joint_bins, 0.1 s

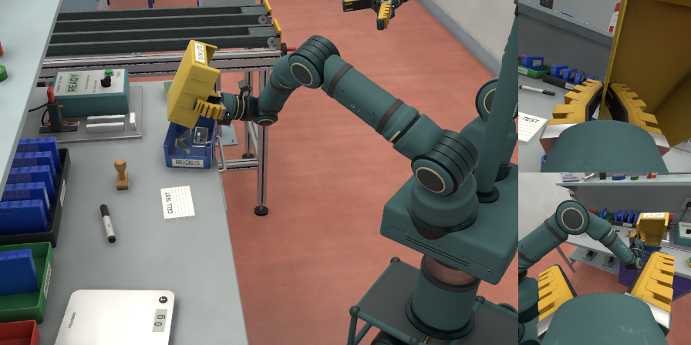R joints -10 -8 -4 126 65 52 68, 419 -55 407, 30 91 -30, 95 -29 7, 87. L joints -6 62 -2 87 -135 99 -27, 719 240 184, 58 77 27, 75 -64 18, 2. Torso joints 117. Camera -269 1322 982, 48 -66 -57, -80 -59 2

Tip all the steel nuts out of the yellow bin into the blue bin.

128 128 128 128 128 128 127 255 131 122 132 132 135 124 134 0 129
